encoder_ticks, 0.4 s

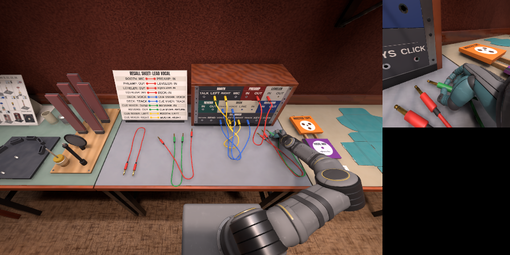R joints 73 77 48 75 -36 0 32, 585 -325 -1, 55 41 -73, 59 -81 -1, 2, tips 15 28 90, 15 48 92, 5 38 53. Torso joints 560. Base. Head 0 49. Camera 17 158 709, 66 0 -75, 0 -100 0
2875,2929,2589,2902,1637,2053,2407,2,15,28,90,15,48,92,5,38,53,560,0,0,2048,2047,2603

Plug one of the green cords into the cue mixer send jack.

2885,2924,2592,2916,1638,2052,2407,0,16,37,86,17,38,86,5,37,53,560,0,0,2048,2047,2603
